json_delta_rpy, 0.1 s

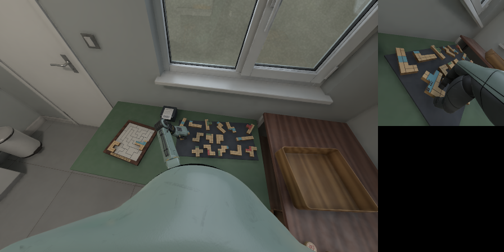R 593 132 72, 0 0 -100, 42 -91 0, 11, tips 19 35 148, 21 76 150, 8 54 76, -14 51 68. Base. Camera 102 9 941, 57 7 -82, 13 -99 0

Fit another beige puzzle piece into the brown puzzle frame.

{"arm": {"position": {"x": -0.5, "y": 12.6, "z": 0.2}, "rotation": {"roll": 0.0, "pitch": 0.0, "yaw": 5.1}, "grip": 0.00}}
